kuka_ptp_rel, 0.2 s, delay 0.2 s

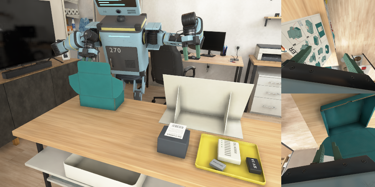R joints 95 29 -67 117 56 -106 79, 496 -110 1031, 44 -3 -90, 6 100 0, 26. L joints 93 75 -44 96 74 -114 67, 448 551 1126, 14 19 -97, -82 57 0, 105. Torso joints 454. Base. Camera 1618 532 1350, -90 -22 -37, -24 97 1

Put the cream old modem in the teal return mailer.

SET_base({forward -3.9, left 9.4, turn_left -0.66})
